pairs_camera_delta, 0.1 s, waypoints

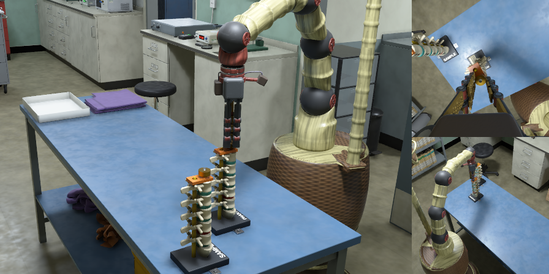R 69 3 1378, -1 93 36, -6 -36 93, 27. Base. Camera 749, 2 -94 -35

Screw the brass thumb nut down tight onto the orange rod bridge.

position x=-2 y=-1 z=-1 rotation rx=-0.4 ry=+37.0 rz=+14.9 grip=-11 | base forward=+0 left=+0 turn_left=-0.1
